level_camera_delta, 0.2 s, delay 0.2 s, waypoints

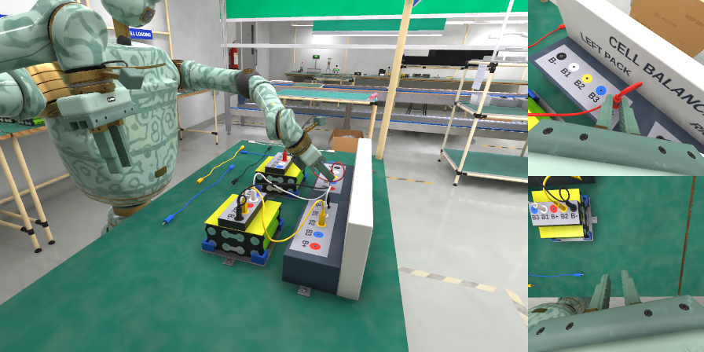R -248 182 452, 15 99 -2, -14 0 -99, 21. L 188 319 724, 68 72 14, 19 1 -98, 13. Base. Camera 431, 1 41 91, 100 -1 0

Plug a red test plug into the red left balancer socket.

R500500501500500500500 L504502498500501501488 B500500500
